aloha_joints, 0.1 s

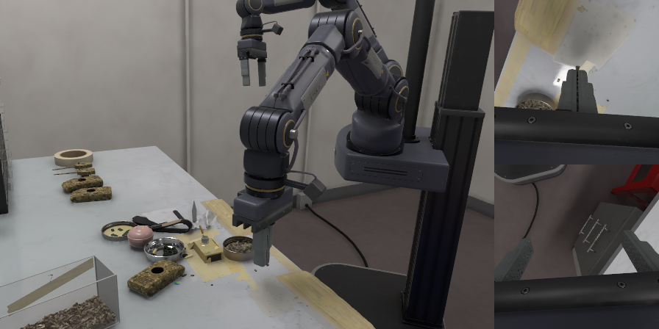R joints -44 47 -5 67 0 80 50, 430 128 265, -14 14 -98, 15 98 12, 108. L joints 65 46 -17 52 8 63 -96, 227 763 51, 0 0 -100, 32 95 0, 0. Torso joints 469. Camera 72 1397 426, 27 -91 -31, -96 -29 3
[1.133, 0.802, -0.293, 0.913, 0.133, 1.107, -1.674, 0.00, -0.765, 0.829, -0.081, 1.168, -0.005, 1.390, 0.867, 0.98, 0.469]

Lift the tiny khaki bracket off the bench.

[1.035, 0.716, -0.370, 0.994, 0.155, 1.128, -1.331, 0.00, -0.712, 0.922, -0.020, 1.101, 0.179, 1.341, 0.975, 0.66, 0.469]
